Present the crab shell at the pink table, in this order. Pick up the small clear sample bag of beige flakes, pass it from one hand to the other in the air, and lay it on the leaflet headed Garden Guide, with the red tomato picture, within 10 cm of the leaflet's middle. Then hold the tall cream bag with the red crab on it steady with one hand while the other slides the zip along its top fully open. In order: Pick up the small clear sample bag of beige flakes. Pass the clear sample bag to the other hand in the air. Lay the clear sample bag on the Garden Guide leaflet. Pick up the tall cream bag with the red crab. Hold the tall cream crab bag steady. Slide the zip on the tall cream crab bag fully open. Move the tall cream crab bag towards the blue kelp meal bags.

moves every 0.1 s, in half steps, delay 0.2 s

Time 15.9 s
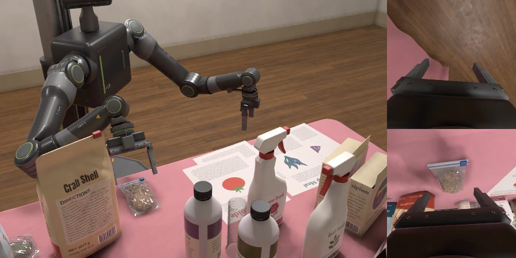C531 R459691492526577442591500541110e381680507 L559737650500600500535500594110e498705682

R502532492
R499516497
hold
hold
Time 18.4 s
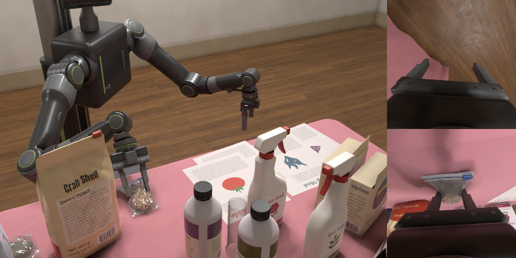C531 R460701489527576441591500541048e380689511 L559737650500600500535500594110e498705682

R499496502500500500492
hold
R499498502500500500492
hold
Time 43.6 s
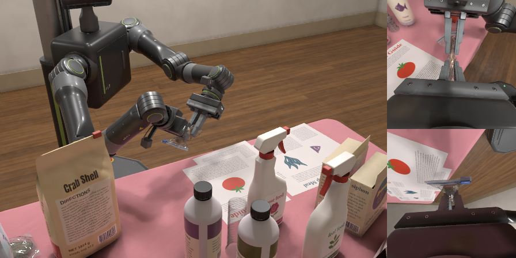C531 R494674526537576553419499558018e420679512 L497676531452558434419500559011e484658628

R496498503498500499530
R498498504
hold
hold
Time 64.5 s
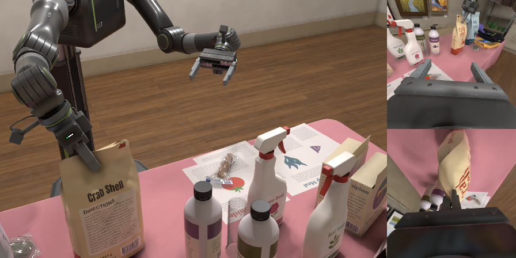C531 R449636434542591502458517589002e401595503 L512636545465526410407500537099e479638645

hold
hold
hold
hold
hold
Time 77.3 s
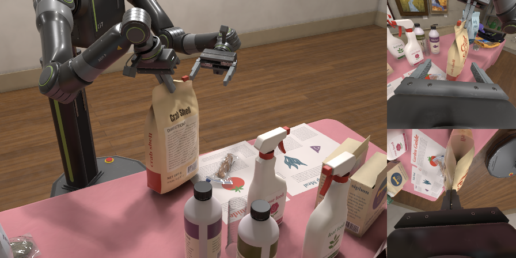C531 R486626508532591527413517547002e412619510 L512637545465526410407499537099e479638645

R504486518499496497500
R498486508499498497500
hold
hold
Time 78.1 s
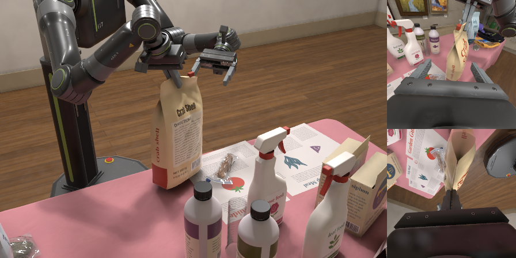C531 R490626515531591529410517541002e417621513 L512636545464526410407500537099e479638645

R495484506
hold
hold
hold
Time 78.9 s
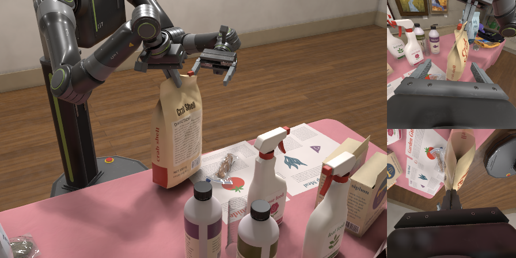C531 R490626516531591529410517541002e417621513 L512637545465526410407500537099e479638645

hold
hold
hold
hold
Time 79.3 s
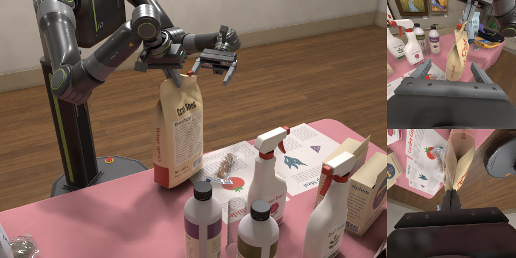C531 R490626516531591529410517541002e417621513 L512637545465526410407499537099e479638645

hold
hold
hold
hold
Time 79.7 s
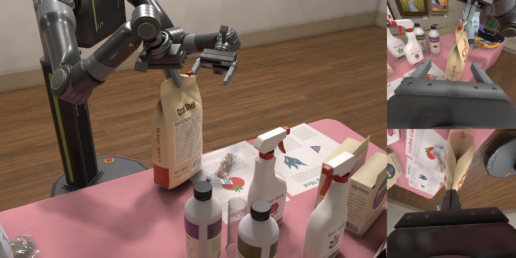C531 R490626516531591529410517541002e417621513 L512637545465526410407500537099e479638645

hold
hold
hold
R503494513500496500500
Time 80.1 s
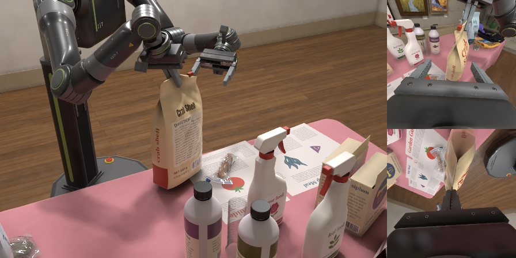C531 R490626516531590529410517541002e417621513 L512637545465526410407500537099e479638645

R508504520500494500500
R506510519498492499500
R503510513498492499500
R498512508500492500500
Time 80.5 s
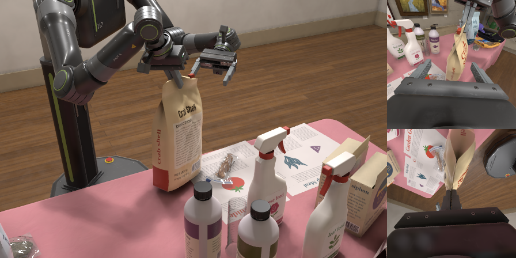C531 R492628518530591530409517539002e419623514 L512636545465526410407500537099e479638645

R497514505501494498500
R497508505500496500500
R497500505500498500500
hold
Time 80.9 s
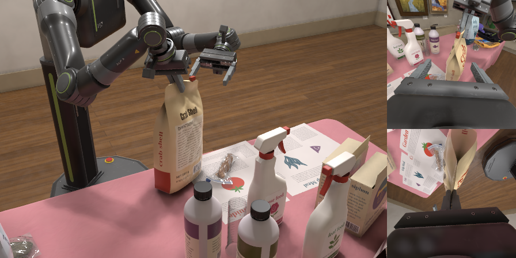C531 R492632519529590531408518534002e419625516 L512636545465526410407500537099e479638645

R498498504
hold
hold
hold
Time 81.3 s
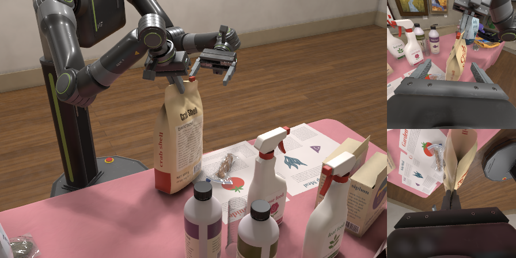C531 R492632519529591531407518533002e419626516 L512636545465526410407500537099e479638645

hold
hold
hold
hold
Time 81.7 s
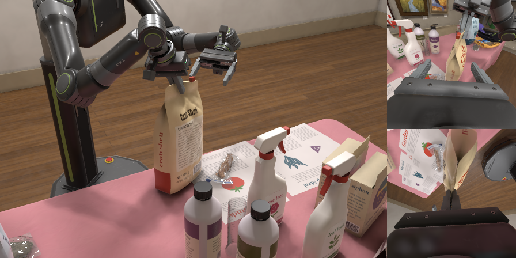C531 R492632519529591531407518533002e419626516 L512636545465526410407500537099e479638645

hold
hold
hold
hold
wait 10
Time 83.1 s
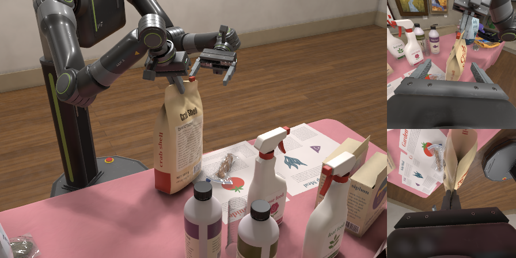C531 R492632519529591531407518533002e419626516 L512636545465526410407500537099e479638645

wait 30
R497482505500504500500
R497466505500508500500
R498462504500510500500
R498464504500508500500
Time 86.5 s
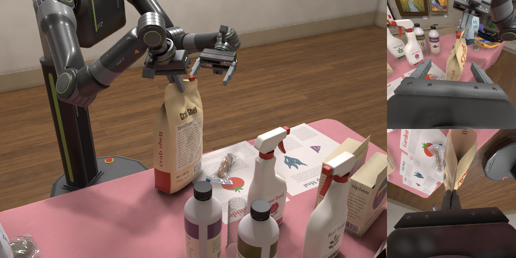C531 R492630519529591531408518535002e419625516 L512636545465526410407500537099e479638645

R496470504
R496478504499502497500
R496482504
hold
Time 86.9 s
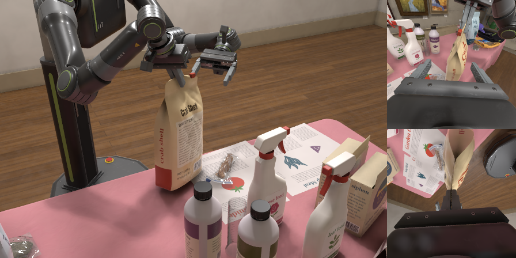C531 R493627519530591530409517539002e420623515 L512637545465526410407499537099e479638645

hold
hold
hold
hold
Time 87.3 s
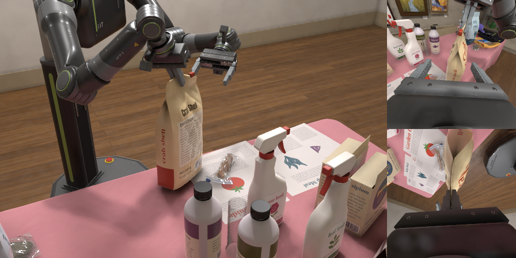C531 R492626519530590530410517540002e420623515 L512636545465526410407500537099e479638645

hold
hold
hold
hold
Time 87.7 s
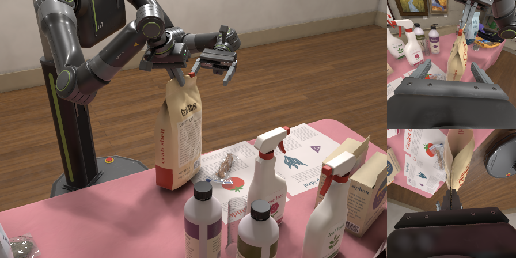C531 R492626519531590530410517540002e420623515 L512636545464526410407500537099e479638645

hold
hold
hold
hold
hold
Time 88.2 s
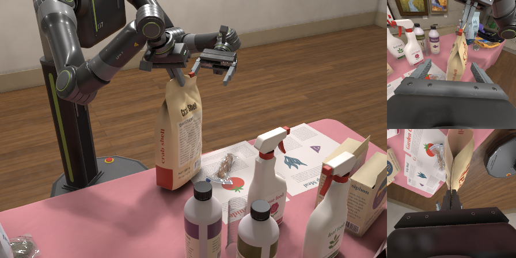C531 R492626519531590530410517540002e420623515 L512636545464526410407499537099e479638645

hold
hold
hold
hold
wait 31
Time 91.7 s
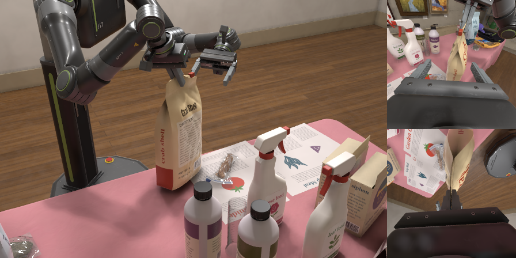C531 R492626519531590530410517540002e420623515 L512637545464526410407500537099e479638645

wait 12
R497482505500504500500
R499478506500508500500
R499478506498508499500
R499480506498508499500
R498480508498506499500
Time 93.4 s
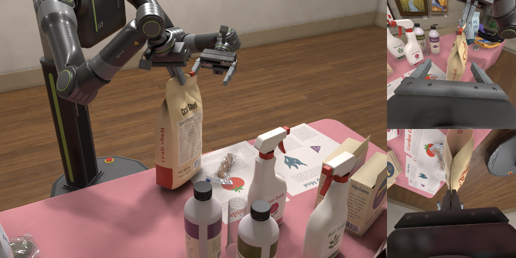C531 R493625519531590529411517543002e420622515 L512637545464526410407499537099e479638645

R499480511498504499500
R501482512
R503484513
R503486513
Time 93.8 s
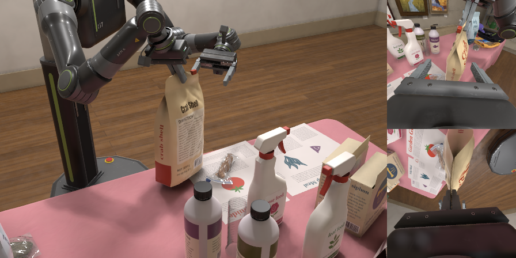C531 R494624520533591527413517546002e421622515 L512637545465526410407500537099e479638645

R501486512
R497486510
R497486505
R496494503
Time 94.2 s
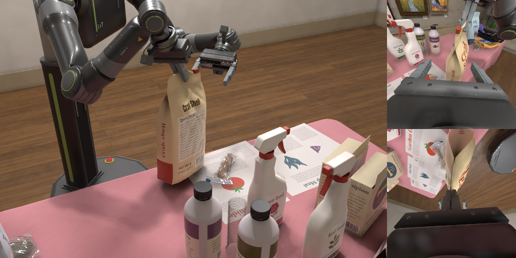C531 R495624522533591527413517546002e423623516 L512637545465526410407499537099e479638645

R496502503
R494506504
R493504501
R492502498
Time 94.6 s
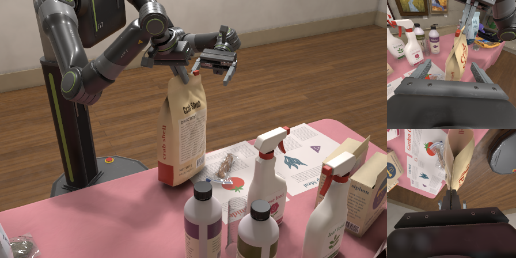C531 R495626523533591527413517546002e423624517 L512637545465526410407500537099e479638645

R491504495
R489506495
R491506495
R495502497
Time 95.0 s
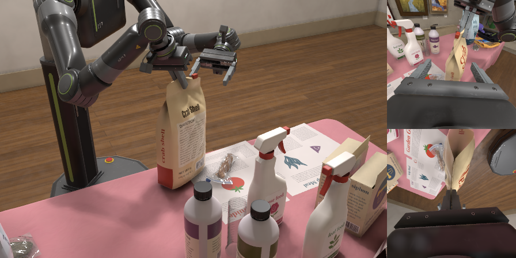C531 R494630521533590527413518546002e420626517 L512636545464526410407500537099e479638645

hold
R496496503
hold
hold
hold
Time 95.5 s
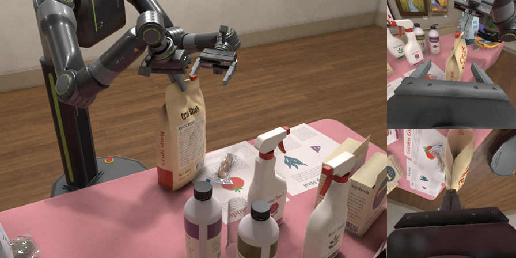C531 R493631520533590527413518546002e419626516 L512636545464526410407500537099e479638645

hold
hold
hold
hold
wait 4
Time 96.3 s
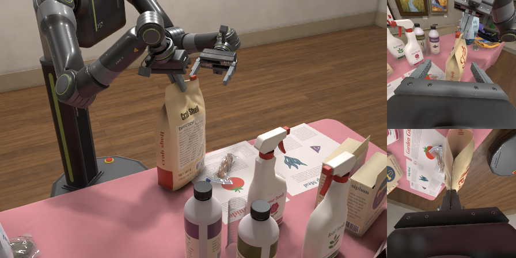C531 R493631520533590527413518546002e419627516 L512636545465526410407500537099e479638645

hold
hold
hold
hold
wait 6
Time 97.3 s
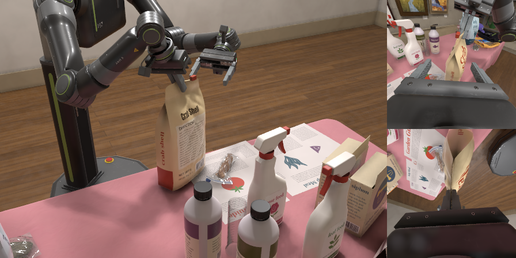C531 R493631520533590527413518546002e419627516 L512636545465526410407500537099e479638645

hold
hold
hold
hold
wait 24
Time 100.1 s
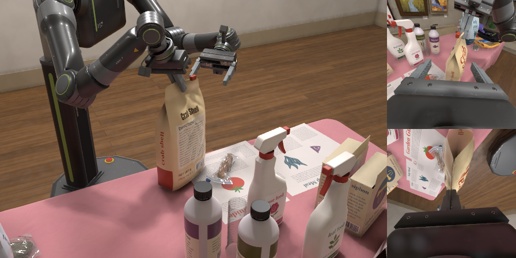C531 R493631520533590527413518546002e419627516 L512636545465526410407500537099e479638645

hold
hold
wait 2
R499504506500500500540
R499504506500500500540
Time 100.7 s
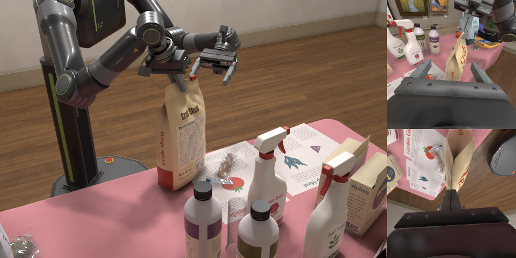C531 R493631520533591527413518546002e419627516 L512636545465526410407500537099e479638645

R498498504500500500540
R497496501500500500540
R498496504500500500540
R498496504497500501540
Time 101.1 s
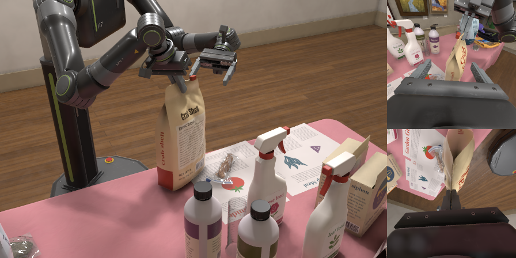C531 R493632521533590528413517546002e419627517 L512636546465526410407500537099e479638645

R498498504497500501537
R498500504500500500500
hold
hold
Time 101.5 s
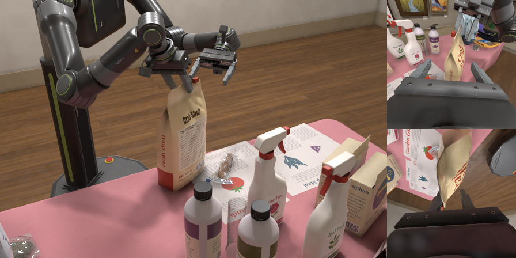C531 R493632521532591527413518546042e419627517 L512636546464526410407500537099e479638645

hold
hold
hold
hold
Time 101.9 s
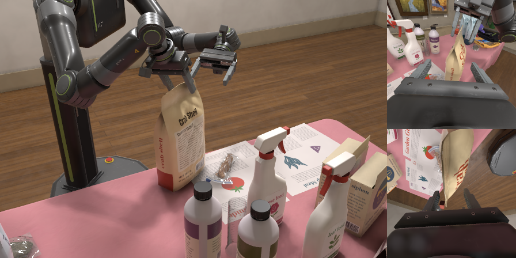C531 R493632521533591527413517546060e419627517 L512636546465526410407500537099e479638645

R498498499
hold
R499498502
hold
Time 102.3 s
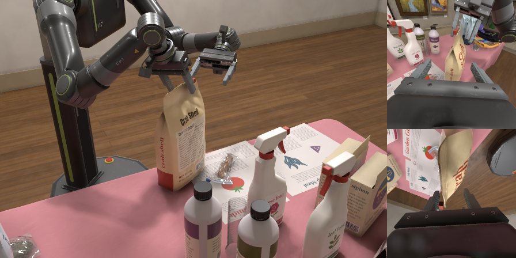C531 R493632520532591527413517546060e419627517 L512636546465526410407500537099e479638645

hold
hold
hold
hold
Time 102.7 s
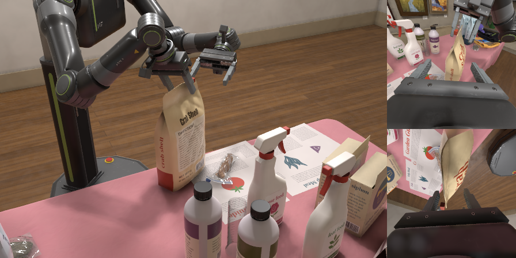C531 R494632520532591527413517546060e419627517 L512636546464526410407500537099e479638645

hold
hold
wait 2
R502488505506504501500 L493498487498502499500
R507476508513508502500 L486498470497504501500
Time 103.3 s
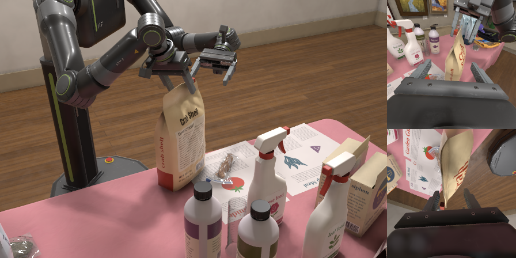C531 R494632520533591527413517546060e419627517 L512636546464526410407500537099e479638645

R512466511520510501500 L481500463497504501500
R520458517524512501500 L480504461
R533452528524512501500 L477504461498502499500
R543452535521512502484 L476506463
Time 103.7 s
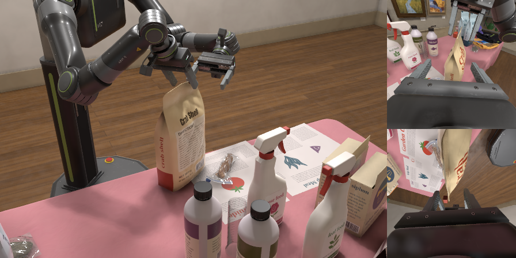C531 R496627522533587535416511553060e421625516 L509637538462524411408500539099e480634642

R537462532517510502500 L475510465500502500500
R526474524511506501500 L473512469503500499500
R512486513 L476510477
R500494504503500499500 L480508486503500499500
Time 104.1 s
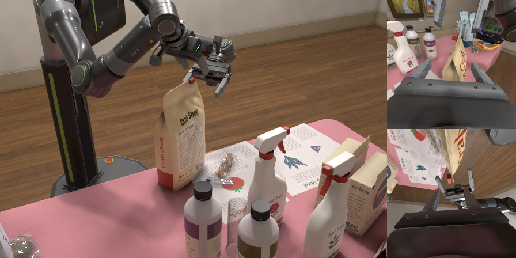C531 R504618528535582545420501561060e430620518 L504639529461524411409500540099e480627636

R498498504 L487502495
hold
hold
L498496508500500500460
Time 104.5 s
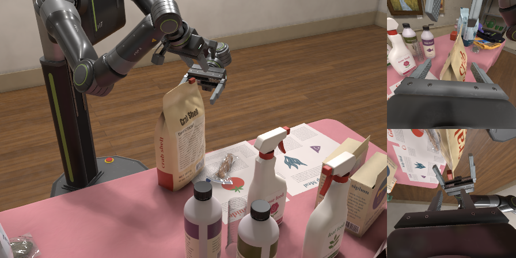C531 R505618528536581547421500561044e432620519 L501641525461526412408500540099e479623633

L496496507500500500460
L495496506498500499460
L495496506498500499460
L496496507500500500460
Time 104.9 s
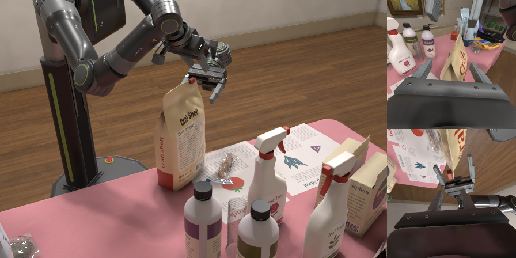C531 R505618529536581547421500561044e432620519 L502641525461526412408500540094e479623633

L496496507500500500460
L496498507500500500460
L495498506500500500460
L496496504500500500460
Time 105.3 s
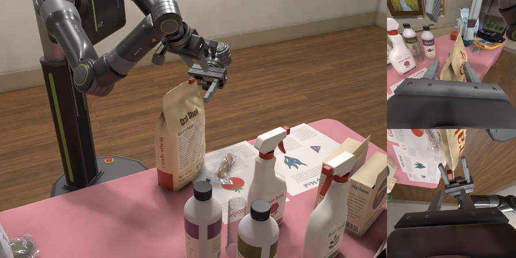C531 R505618528536581547421500561044e432620519 L502641525461526411408500540058e479623633

L496496504500500500490
L496496507500500500490
L496496507500500500490
L496496507498500499490
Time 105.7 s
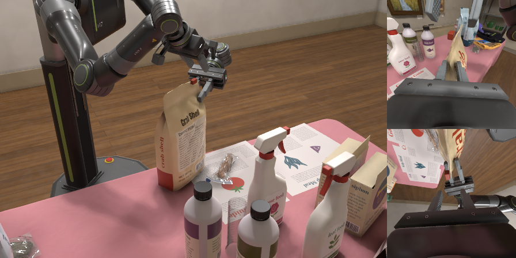C531 R505618528536581547421500561044e432620519 L502641525461526412408500540023e479622633

L496494507498500499492
L496496507500500500492
L496496507500500500494
L496496507500500500494
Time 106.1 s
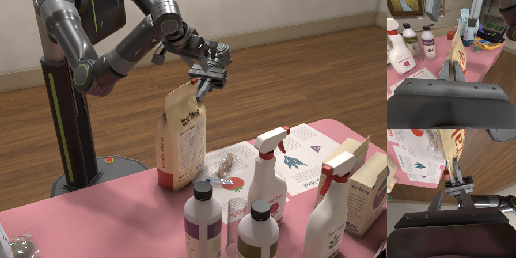C531 R505618528536581547421500561044e432620519 L502641525461525411408500540011e479623633

L494496508500500500494
hold
L495496506
hold
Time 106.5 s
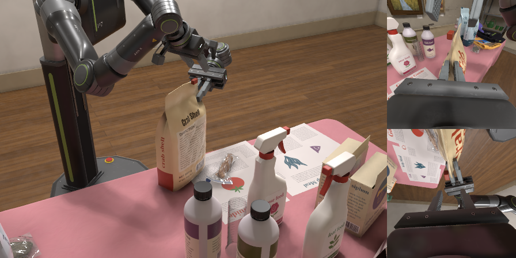C531 R505618528536581547421500561044e432620519 L502641525461526412408499540008e479623633

hold
hold
L495496506500500500490
hold
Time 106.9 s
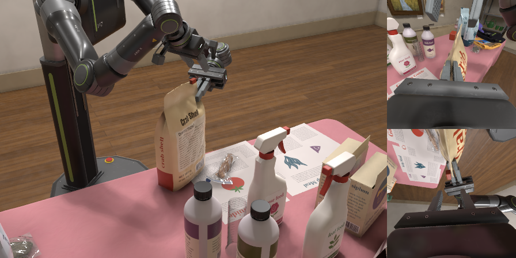C531 R505618528536581547421500561044e432620519 L502641525461526411408500540006e479623633

hold
hold
hold
hold
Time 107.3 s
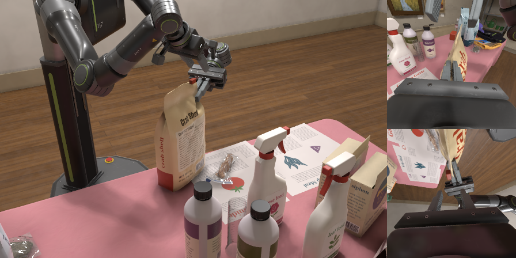C531 R505618528536581547421500561044e432620519 L502641525462526411408500540004e479623633

hold
hold
hold
hold
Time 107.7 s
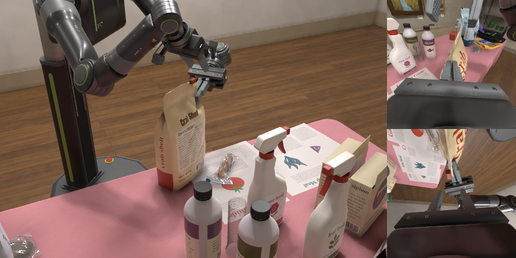C531 R505618528536581547421500561044e432620519 L502641525462526411408500540004e479623633

hold
hold
L496498507
hold
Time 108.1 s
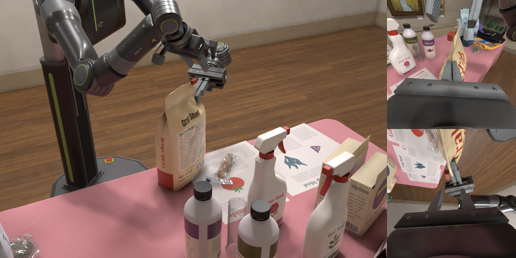C531 R505618528536581547421500561044e432620519 L501641525461525411408500540002e479623633

hold
hold
hold
hold
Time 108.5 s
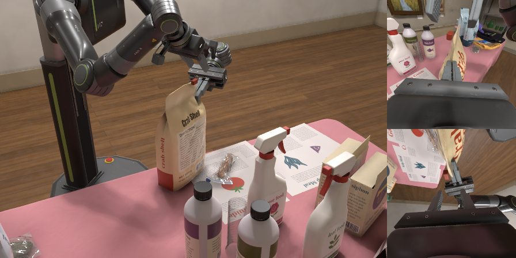C531 R505618528536581547421500561044e432620519 L502641525461526411408500540002e479623633

hold
hold
hold
hold
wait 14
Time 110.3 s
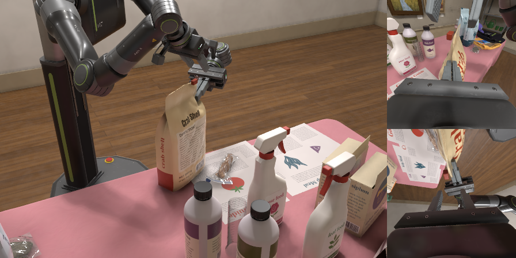C531 R505618528536581547421500561044e432620519 L502641525461526411408500540002e479623633

hold
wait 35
R498514499500500500489
R497530496
R496536496
